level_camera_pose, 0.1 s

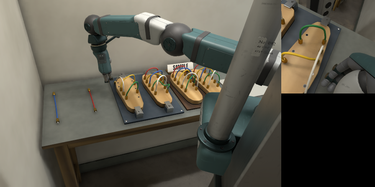R -110 530 814, 12 86 50, 13 49 -86, 22, tips 15 28 124, 21 65 126, 4 65 125. Base. Camera 612, 4 61 79, 100 -6 0
R473633453512586550513549414022t500500500i500500500m500500500 B500500500

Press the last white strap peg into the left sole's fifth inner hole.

hold
